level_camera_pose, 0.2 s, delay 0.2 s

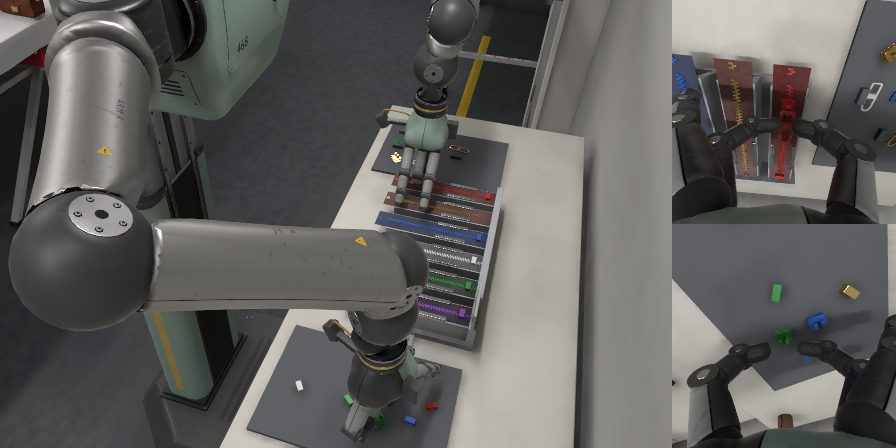R 58 733 416, 3 100 3, 65 -4 76, 27, tips 0 -23 129, 23 102 129, 0 21 131, -23 102 129. L 164 697 899, -2 100 -4, 31 4 95, 10, tips 0 17 128, 23 -91 138, 0 -11 131, -23 -97 134. Base. Camera 761, 0 67 74, 100 0 0
R515683354503600503565496576027t500500500i500500500m500500500r500500500 L541674475498600496531504595010t500500500i500500500m500500500r500500500 B500500500

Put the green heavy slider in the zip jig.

R515683355503600503565496576027t500499500 L541674475498600496531504595000t500499499m500502498
